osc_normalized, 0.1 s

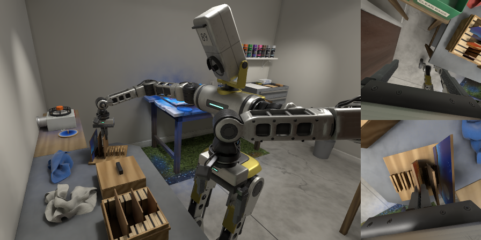R 394 -574 119, 0 0 -100, 88 -48 0, 3. L 400 280 281, 0 0 -100, 0 -100 0, 110. Base. Camera 737 530 650, -59 -72 -35, -78 62 4

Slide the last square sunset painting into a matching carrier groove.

[0.001, 0.000, 0.036, 0.000, 0.000, 0.000, 1.00, 0.000, 0.000, 0.000, 0.000, 0.000, 0.000, -1.00, 0.000, 0.000, 0.000]
